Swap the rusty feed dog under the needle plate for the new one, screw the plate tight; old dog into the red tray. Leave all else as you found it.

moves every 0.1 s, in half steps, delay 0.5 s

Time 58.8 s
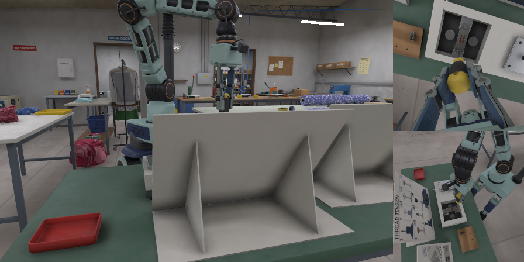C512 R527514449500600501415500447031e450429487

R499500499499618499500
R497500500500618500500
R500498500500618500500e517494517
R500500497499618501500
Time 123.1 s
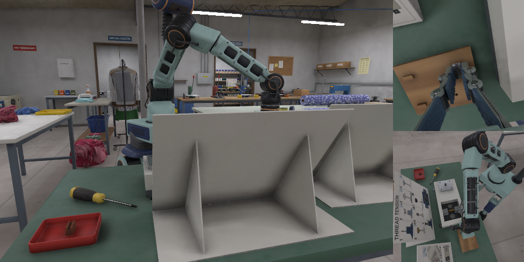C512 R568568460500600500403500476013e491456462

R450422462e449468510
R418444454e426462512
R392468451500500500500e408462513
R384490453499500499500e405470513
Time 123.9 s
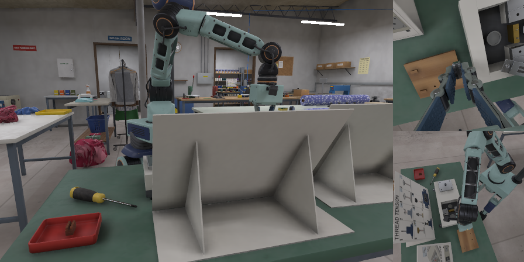C512 R558544452498600501403498476013e478445467

R485540493
R499532499
R500520500
R500510500
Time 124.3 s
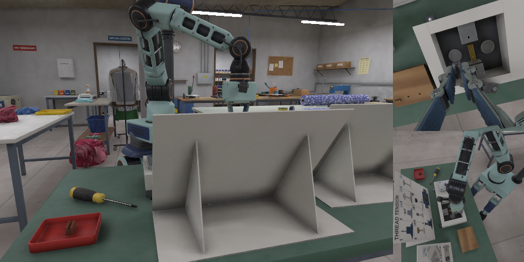C512 R535543442500600500403500476013e459440470

hold
R500500500
hold
hold
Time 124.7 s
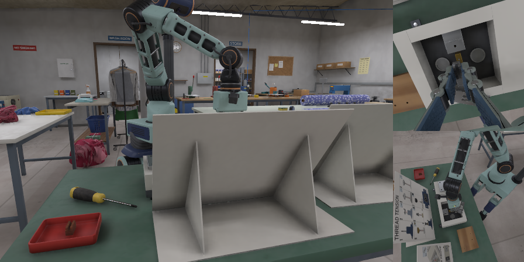C512 R530551440500600501403500476013e456443467

R499504499
R496508498
R496512498
R496514498
R499516499
R500516500
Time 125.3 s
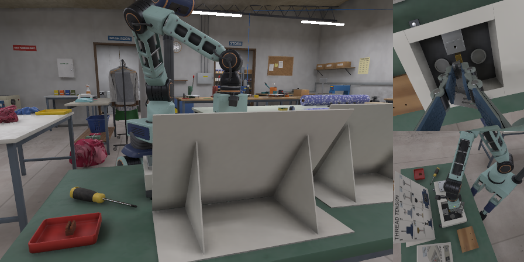C512 R530552440500600500403500476013e456443467

R500512500e499508493
R500508500e497506494
R500504500e500502497
Re501500499
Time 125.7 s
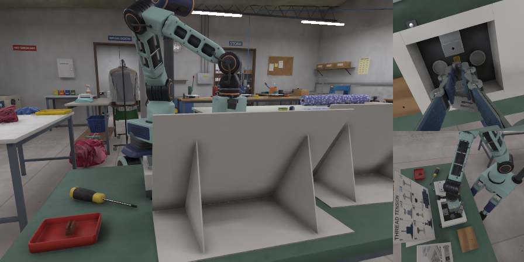C512 R529555439500600501403500476013e457444466

hold
hold
R500504500500500500515
hold
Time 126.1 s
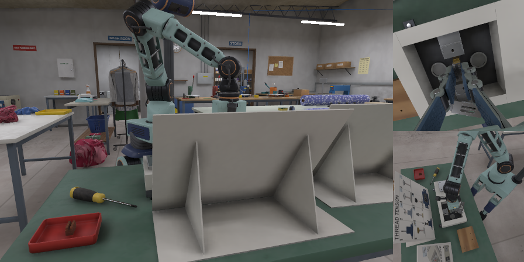C512 R529557439500600500403500476013e457445465

hold
hold
hold
hold
R500490500
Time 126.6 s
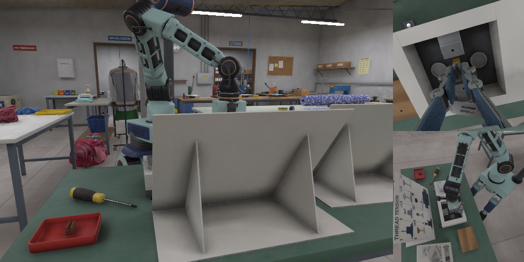C512 R529557439500600500403500476017e457445465

R499480501
R498466504500494500500
R498458507500486500515
R495460518500466500500e480490514
R492468535500444500500e470496509
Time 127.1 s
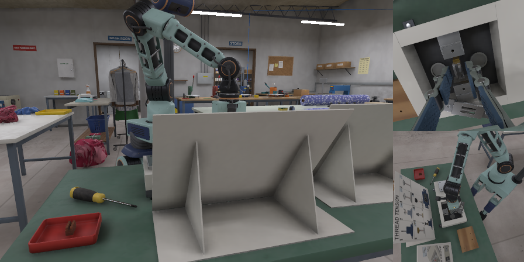C512 R529558439500600500403500476028e457445465

R489480546500424500500e466502505
R487488553501412501500e466506499
R486492552501410501500e468512495
R487494548501416501500e469514494
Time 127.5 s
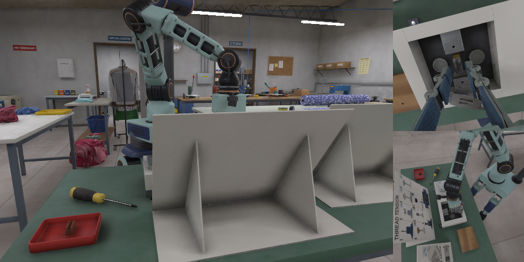C512 R529550440500600500405500468035e454441469

R492496535501440501500e479512492
R495498524501462501500e486508494
R498498513503480500500
hold
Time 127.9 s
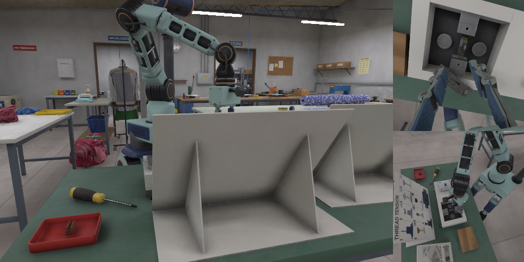C512 R527546449500600500432500427043e448442470

R499500499500500500500
hold
R500502500
R501508501
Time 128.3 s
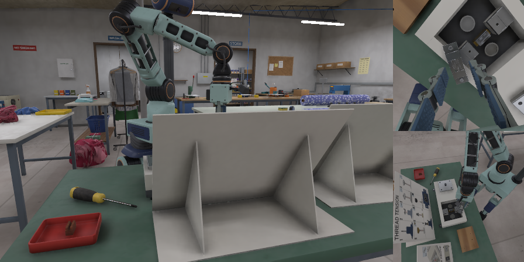C512 R525545457500600500473500404043e443444469

R501516501
R501524501
R503530500
R501530501
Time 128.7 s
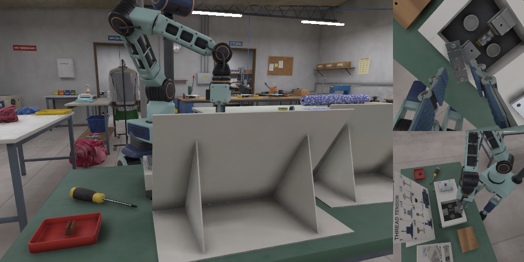C512 R524545458500600500476500403043e443444469

R500524500
R500514500
R500508500
hold
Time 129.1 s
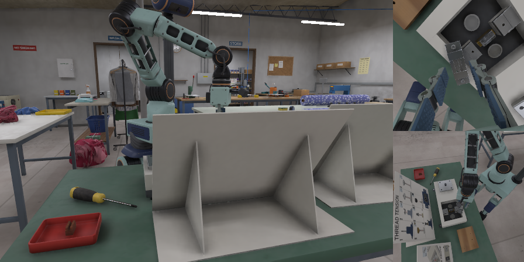C512 R525548458500600500476500403043e444445468

hold
R500500500500500500460
R500500500500500500460
R500500500500500500460
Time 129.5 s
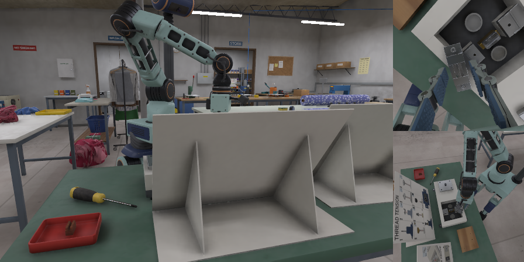C512 R525553458500600500476500403043e446446466

R500500500500500500467
hold
hold
hold
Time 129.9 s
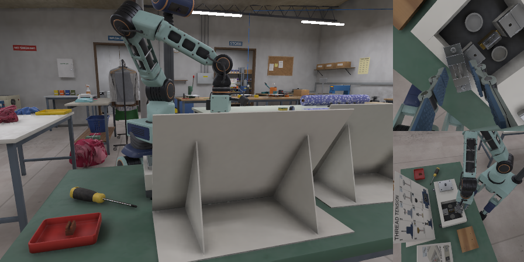C512 R525554458500600500476500403042e446446466

hold
R500492500
R501482499500504500500e496496504
R502474490500516500500e497492508
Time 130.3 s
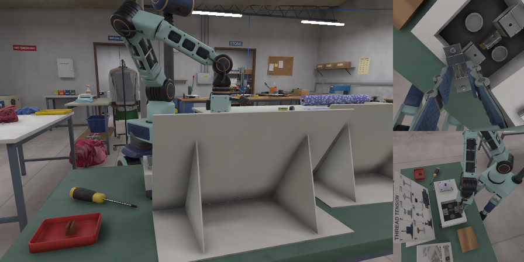C512 R525554458500600500476500403029e446446466

R505472479500534500500e504486513
R511482462500564500500e520482512
R515492447499590501500e534484509
R517498440499600501500e539488507
R516502441499598499500e535490505
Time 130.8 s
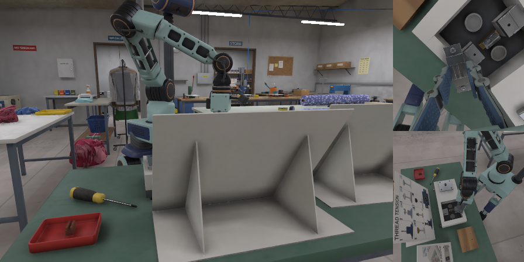C512 R525551458500600500473500404029e445445467

R511506454497576497500e528494501
R506512472497546500500
R503510489497520500500
R502506496499506499500
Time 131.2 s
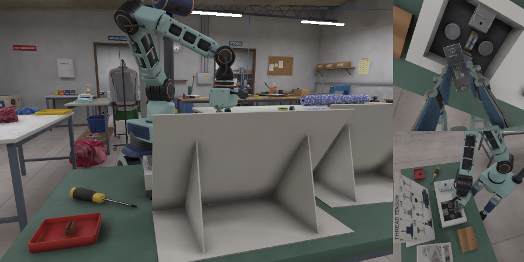C512 R527548450499600500435500424029e449443468

hold
hold
hold
R500502500
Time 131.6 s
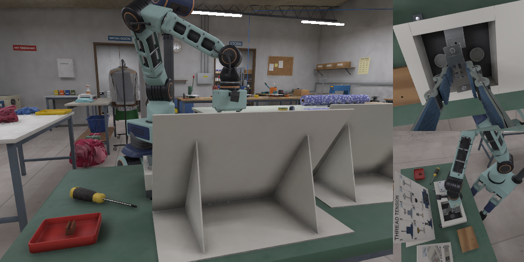C512 R530549440500600500405500470029e455442468

R499506499501504501500
R499510496501506501500
R499512496500504500500
R497514497
R499514499
